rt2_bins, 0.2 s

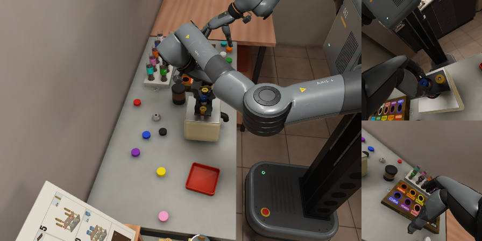R 490 -261 996, 0 0 -100, 100 0 0, 96, tips 17 -13 122, 29 106 123, 6 107 125, -18 107 121. L 508 48 983, 0 0 -100, 95 31 0, 25, tips 17 -26 124, 25 -67 125, 6 -67 124, -13 -40 66. Base. Camera 472 717 1642, 12 -64 -76, -99 -16 -2

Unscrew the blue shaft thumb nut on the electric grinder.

0 128 128 128 128 128 128 0 128 128 128 128 128 128 128 128 128 128 128 128 128 128 125 128 127 109 216 128 125 128 128 132 128 128 132 128 128 128 128 128 128 128
